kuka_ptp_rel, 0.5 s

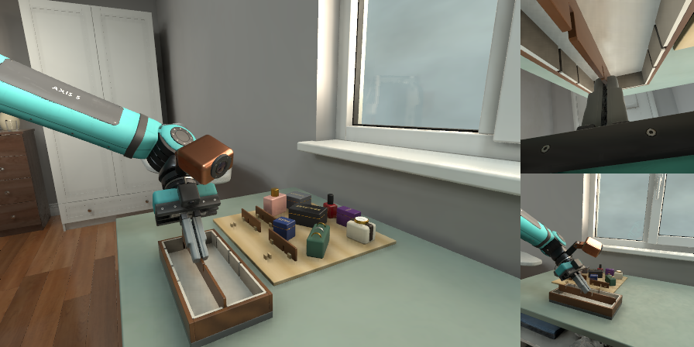R joints -14 6 111 -49 73 111, 692 -6 62, 15 -70 -70, 98 22 0, 3. Camera 685 -452 297, 24 94 -23, 97 -26 -3

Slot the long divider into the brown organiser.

PTP_REL {A1 -0.05, A2 0.49, A3 0.82, A4 -0.30, A5 -0.82, A6 1.07}
GRIP(0.0)
